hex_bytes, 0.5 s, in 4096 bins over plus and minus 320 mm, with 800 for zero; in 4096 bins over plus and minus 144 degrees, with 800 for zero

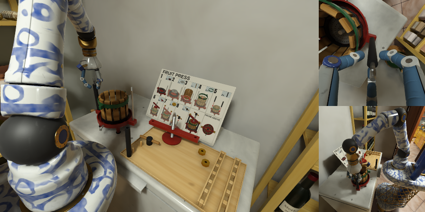R -315 307 713, 0 100 -1, -80 0 61, 33, tips 0 -24 147, 21 12 147, -21 12 146. Base. Camera 514, 3 50 87, 100 -5 0

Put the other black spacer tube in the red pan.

801802738800800800BD58007F6800800800800800800800800800800
